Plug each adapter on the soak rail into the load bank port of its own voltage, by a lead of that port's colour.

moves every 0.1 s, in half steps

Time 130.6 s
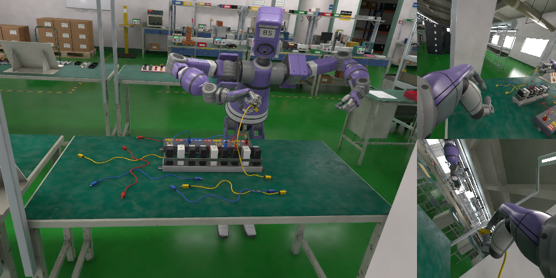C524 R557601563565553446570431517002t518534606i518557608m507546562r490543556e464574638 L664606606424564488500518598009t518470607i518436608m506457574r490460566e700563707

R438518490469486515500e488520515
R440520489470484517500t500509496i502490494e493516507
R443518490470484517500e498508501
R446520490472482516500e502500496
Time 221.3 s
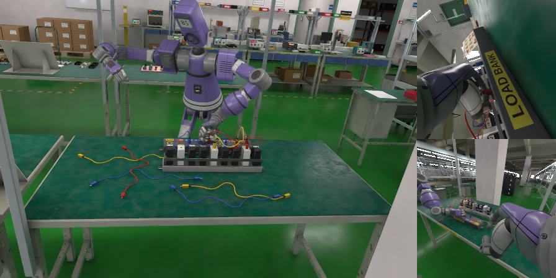C524 R398606662558581503535478409009t517530606i518564608m506544574r490540566e366582754 L512658600526533409595507530000t516464605i519443608m506456563r490458556e574587651

hold
L505518504
hold
L506516506
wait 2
L505510504502500499500t504487493i503514492m500499500r500499499
L501504502500500500500t503491496i502510495
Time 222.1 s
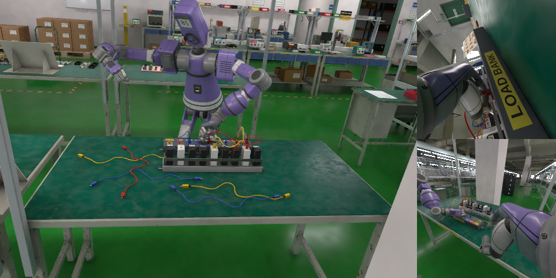C524 R398606662558581503535478409009t517530606i518564608m506544574r490540566e366582754 L512658600526533409595507530000t516464605i518443608m506455562r490457556e575588651

L501500502t503494497i502508497
L500496500t502496497i501506497
Lt501497498i499505497
Lt501497499i500504498
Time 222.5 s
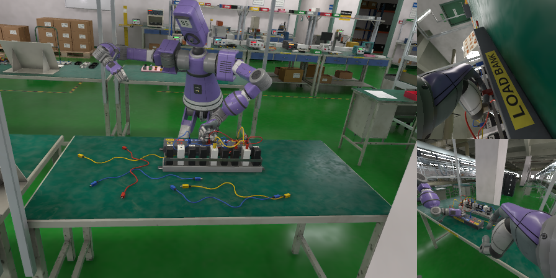C524 R398606662558581503535478409009t517530606i518564608m506544574r490540566e366582754 L512658600526533409595507530002t517465606i518443608m506455563r490457556e575587652

Lt501498499m500501501r500500501
Li501503499m500501502r500501502
Lt500499499i500503499m500501503r500501503
Lm500500503r500501503
Lm500500503
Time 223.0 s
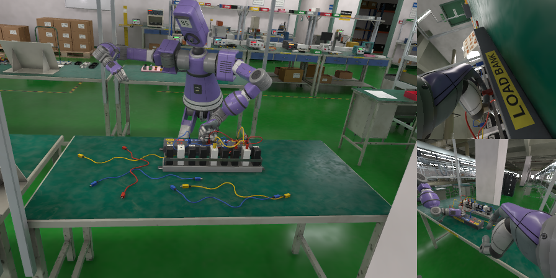C524 R398606662558581503535478409009t517530606i518564608m506544574r490540566e366582754 L512658600526533409595507530002t517466606i518443609m506456565r490458558e575587652

Lm500500503r500501502
Lt500499499i500502499m500500501
Lt500499500i500501500m500500499r500500499
Lt500501500i500499500
Lt500502500i500499500
Lt500502500i500498499
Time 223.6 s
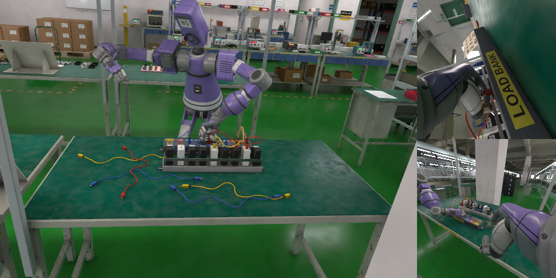C524 R398606662558581503535478409009t517530606i518564608m506544574r490540566e366582754 L512658600526533409595507530003t517467606i518441609m507456566r490458559e575587652

Lt500503501i500498500
Lt500504500i499494500m500500501r500500501
Lt500502500i499496500m500500504r500501504
Lm500500506r500501505
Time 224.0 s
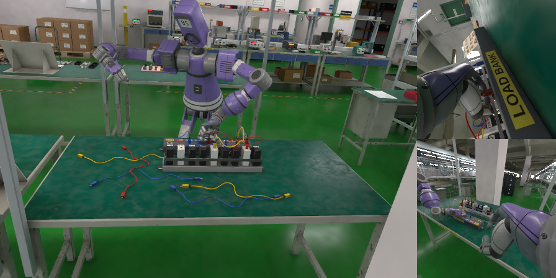C524 R398606662558581503535478409009t517530606i518564608m506544574r490540566e366582754 L512658600526533409595507530010t517471606i517436609m507456568r490459560e575587652

Li500500499m500500505r500501505
L499498503m500500504
L498488508r500500502
L497478517
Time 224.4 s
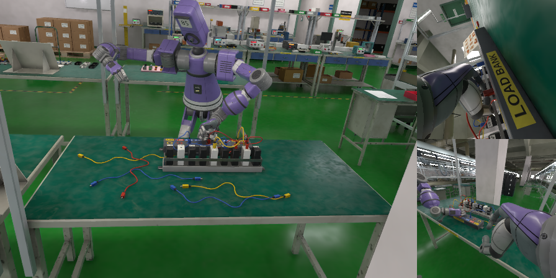C524 R398606662558581503535478409009t517530606i518564608m506544574r490540566e366582754 L512656601526533409595507530009t517470606i518436608m507456574r490460565e575587652

L494470523r500500501
L492466524
L495474518
L498484511
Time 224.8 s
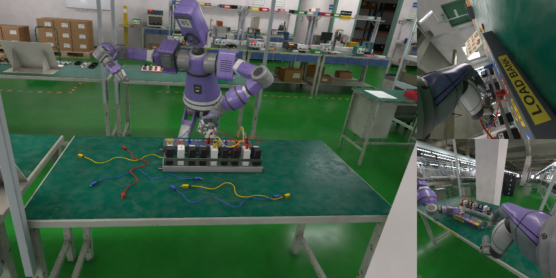C524 R398606662558581503535478409009t517530606i518564608m506544574r490540566e366582754 L511650606526533409595507530009t517470606i518436608m507456574r490460566e577584653

L499492506
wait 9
Re499500503
Re499500503
Re499498503
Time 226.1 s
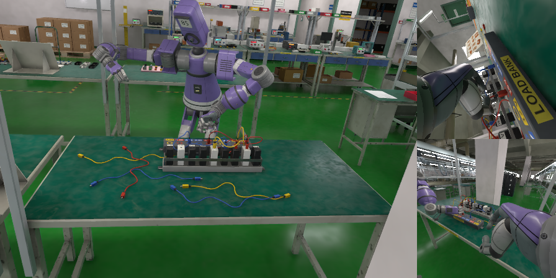C524 R398606662558581503535478409009t517530606i518564608m506544574r490540566e366582754 L510649606526533409595507530009t517470606i518436608m507456574r490460566e577583653

Re499498503
Re499500503
Re500500500
Re500500500
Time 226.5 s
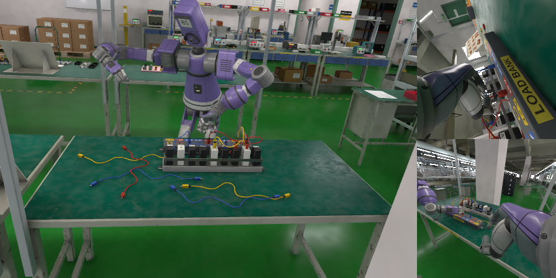C524 R398606662558581503535478409009t517530606i518564608m506544574r490540566e366582754 L510649606526533409595507530009t517470606i518436608m507456574r490460566e577583653

Re500500500
Re500500500
Re501500502
Re500500500
Re499500498
Re500500500
Re500500500
Re501500502
Re500500500
Re500496500
Re500492500
Re500492500
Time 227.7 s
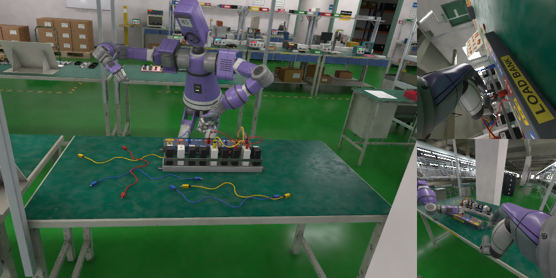C524 R398606662558581503535478409009t517530606i518564608m506544574r490540566e366581754 L510649606526533409595507530009t517470606i518436608m507456574r490460566e577582653

Re500496500
Re500498500
Re500500500
Re500500500
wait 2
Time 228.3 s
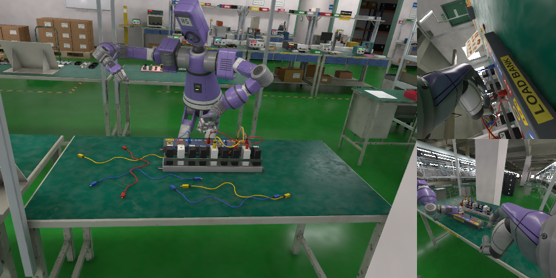C524 R398606662558581503535478409009t517530606i518564608m506544574r490540566e366580754 L510649606526533409595507530009t517470606i518436608m507456574r490460566e576582653

R501500497t500499500i500501500e499516496 L500498500e508506502
R501500483504500502500t500498500 L504484499501498502500
R501500466507498503500 L512466500503494505500
R507506445511498505500 L512452500505488511500
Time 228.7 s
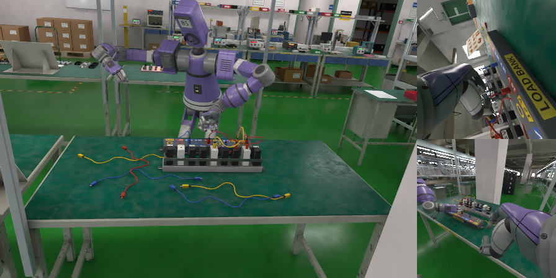C524 R398606658557582505536481409011t517529606i518565608m506544574r490540566e365585749 L512645606527534410594508532009t517470606i518436608m507456574r490460566e579581654

R513520432513498506500 L513456501509482518500
R515520432511496505500 L512456504513478523500
R514518445508498504500 L512462507514476524500
R512512463505500504500 L510464508514476524500
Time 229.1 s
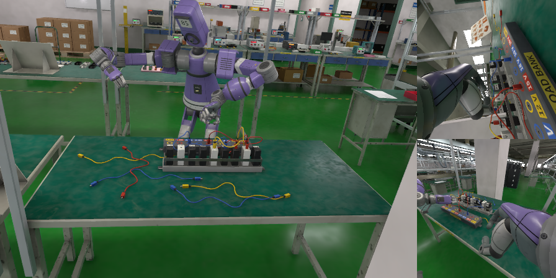C524 R401610645554583514538490408011t517528606i518565608m506544574r490540566e366591731 L515636607534547418586519547009t517470606i518436608m507456574r490460566e583577657

R507508478502500503500 L510466508515478526500
R503504491501500502500 L511468510516478528500
L511472510516478528500
R500500500 L511472510514480529500
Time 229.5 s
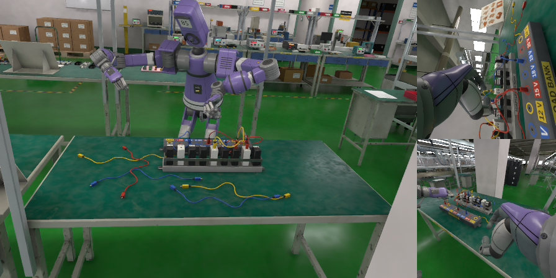C524 R402611642553583515539492408011t517528606i518565608m506544574r490540566e367592727 L517630610535563431571529564009t517470606i518436608m507456574r490460566e587574660

L511472510514482529500
L514472510515484531500
L515474512515486531500
L515474512517486530500
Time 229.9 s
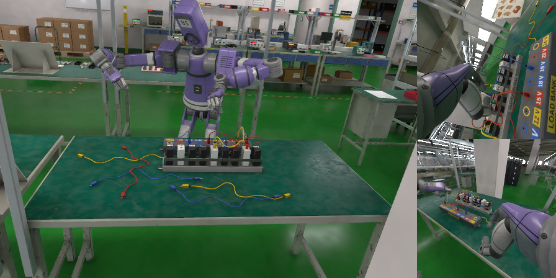C524 R402611642553583515539492408011t517528606i518565608m506544574r490540566e367592727 L520625613527578443555536575009t517470606i518436608m507456574r490460566e593573666

L516476513518488531500
L519476514518490531500
L520474513518492531500
L520476516519494533500
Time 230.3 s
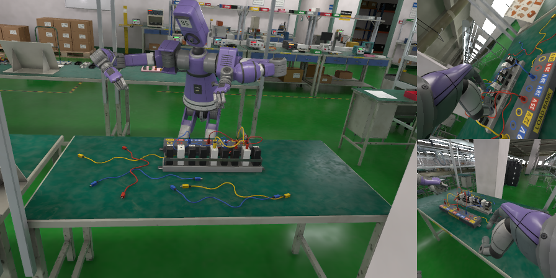C524 R402611642553583515539492408011t517528606i518565608m506544574r490540566e367592727 L523620616511589457540536584009t517470606i518436608m507456574r490460566e601573676

L523478516521496532500
L524478515521498529500
L527478516524498530500
L528478517526500528500
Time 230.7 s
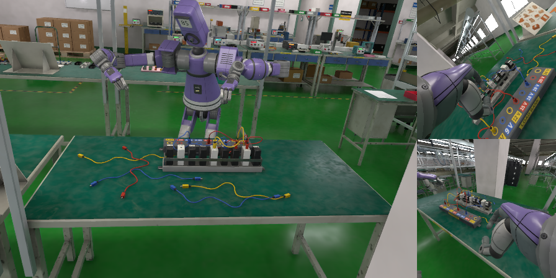C524 R402611642553583515539492408011t517528606i518565608m506544574r490540566e367592727 L527615621490596472530529591009t517470606i518436608m507456574r490460566e608578688

L531478518526504528500
L534480519526506526500
L538482521528508525500
L539482522529508522500
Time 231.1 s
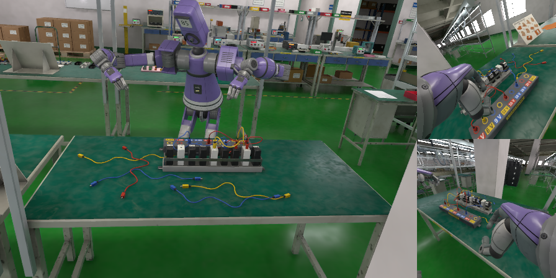C524 R402611642553583515539492408011t517528606i518565608m506544574r490540566e367592727 L534610626470595492529517594009t517470606i518436608m507456574r490460566e613585699

L540482521527510518500
L538486521524510515500
L533490517519508511500
L525496512513504506500
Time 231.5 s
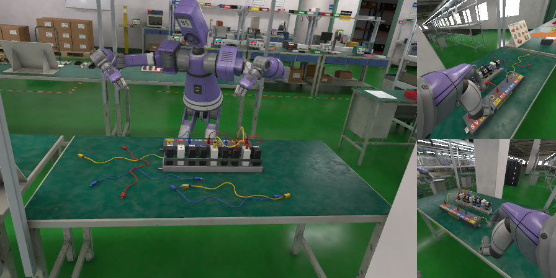C524 R402611642553583515539492408011t517528606i518565608m506544574r490540566e367592727 L542607631459591511534504594009t517470606i518436608m507456574r490460566e614589704

L517498508508504502500
L509500503506502501500
hold
L500500500500500500500
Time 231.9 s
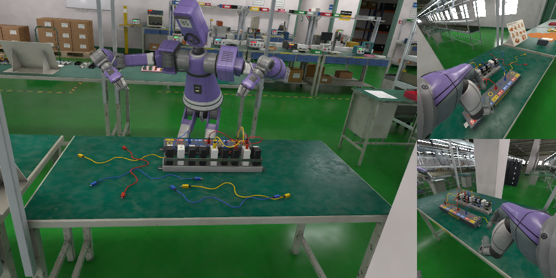C524 R402611642553583515539492408011t517528606i518565608m506544574r490540566e367592727 L544607632458589515536501593009t517470606i518436608m507456574r490460566e614589705

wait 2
B502502501
B505505503
B508509504
B510512506
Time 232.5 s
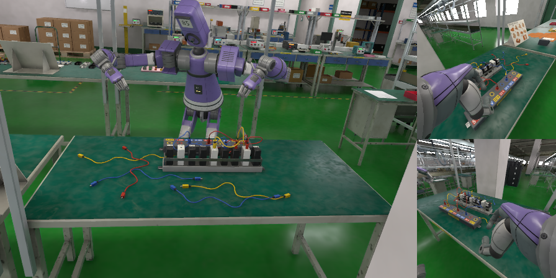C524 R404611639553583515539492408011t517528606i518565608m506544574r490540566e368592724 L546606630458589515535501594009t517470606i518436608m507456574r490460566e615589704

B513516508
B517519510
B519521511
B522524513
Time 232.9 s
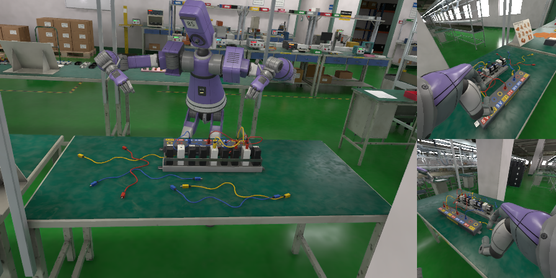C524 R414611628553583517542492410011t517528606i518565608m506544574r490540566e375592712 L556606623457589514532501595009t517470606i518436608m507456574r490460566e623589699

B524527514
B526530515
B528532517
B529534518
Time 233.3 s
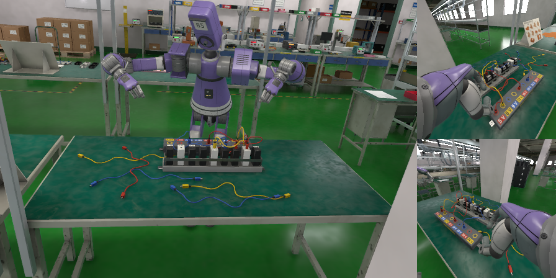C524 R430611610552583519546492412011t517528606i518565608m506544574r490540566e387592692 L572607612457589512528501596009t517470606i518436608m507456574r490460566e635589691

B531536519
B532537519
B533538519
B534539520
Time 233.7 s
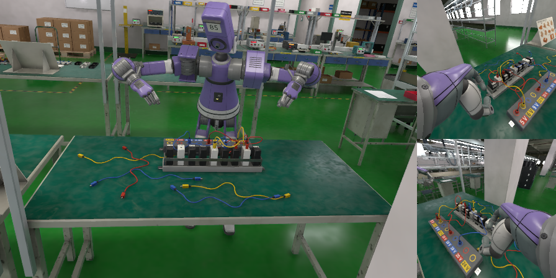C524 R451611590551583522551492415011t517528606i518565608m506544574r490540566e403592669 L592607600456589509522501598009t517470606i518436608m507456574r490460566e651589682

B534539521
B533538520
B534539520
B533538519
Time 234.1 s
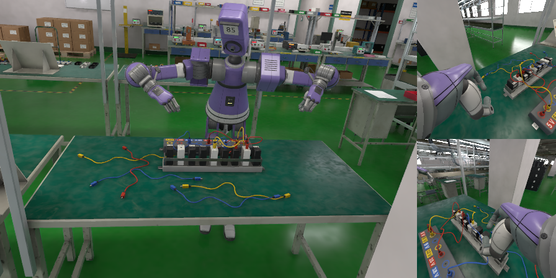C524 R474611569549583526557492418011t517528606i518565608m506544574r490540566e422592645 L615607588456589506516501599009t517470606i518436608m507456574r490460566e669589673

B532537519
B531536519
B529533518
B528532517
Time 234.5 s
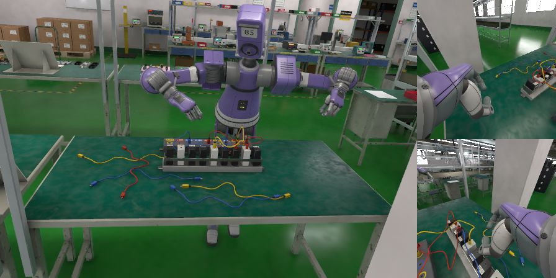C524 R498611550547583528561492421011t517528606i518565608m506544574r490540566e441592624 L637607578455589504510501600009t517470606i518436608m507456574r490460566e685589667

B526530515
B524527514
B522525513
B520523512
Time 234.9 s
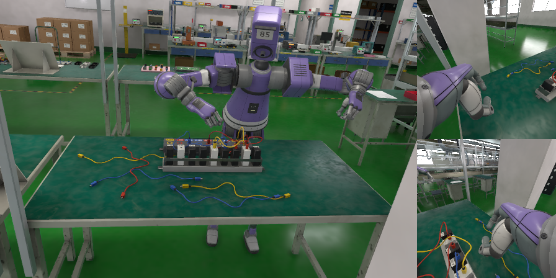C524 R516611538546583530565492424011t517528606i518565608m506544574r490540566e456592608 L654607571455589502505501600009t517470606i518436608m507456574r490460566e698589662

B517519510
B514516508
B511512507
B508509505
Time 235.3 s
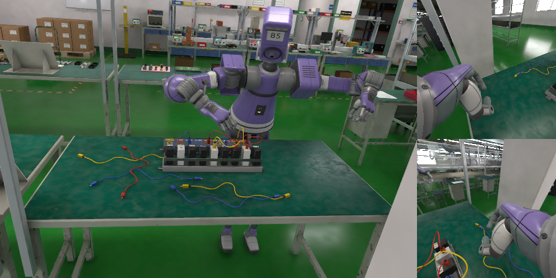C524 R528611530545583532567492426011t517528606i518565608m506544574r490540566e466592599 L665607567455589501503501600009t517470606i518436608m507456574r490460566e706589660

L498500501 B505506503
hold
hold
hold
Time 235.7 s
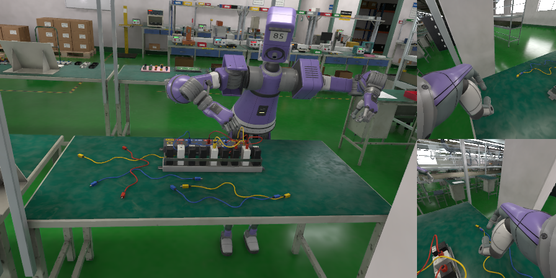C524 R530611529545583532567492426011t517528606i518565608m506544574r490540566e468592598 L667607567455589500502501600009t517470606i518436608m507456574r490460566e708589659

hold
R502500499
hold
hold
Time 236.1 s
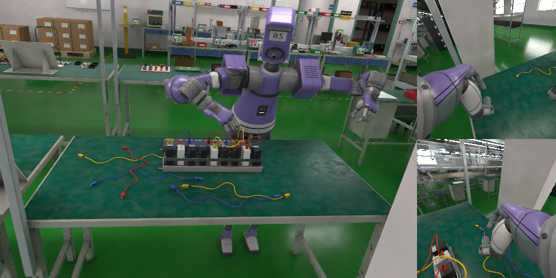C524 R530611529545583532567492426011t517528606i518565608m506544574r490540566e468592598 L667607567455589500502501600009t517470606i518436608m507456574r490460566e708589659

hold
R511506488501500502500
R526512474503498505500
R540520459504498507500
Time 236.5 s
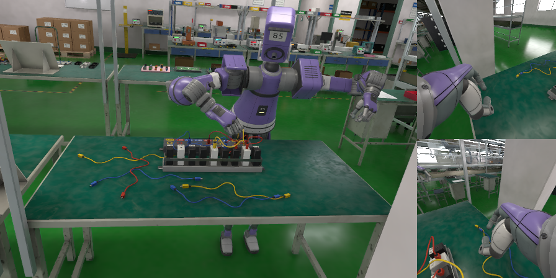C524 R533613525543584534568494427011t517528606i518565608m506544574r490540566e470592594 L667607567455589500502501600009t517470606i518436608m507456574r490460566e708589659

R552528452504498507500
R564536448504496507500
R573538447504496507500
R580544450502498506500
